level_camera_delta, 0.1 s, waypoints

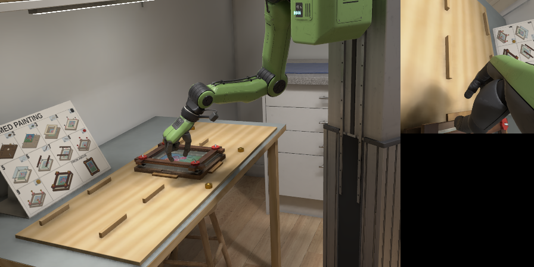R -113 542 1488, -3 95 32, -88 12 -45, 20, tips 15 23 124, 15 72 126, 6 43 75, -10 40 66. Base. Camera 648, -2 30 95, 100 7 0

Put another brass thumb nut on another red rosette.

R512508463502469513501t500499500i500500500m500500500r500499499 B500500500
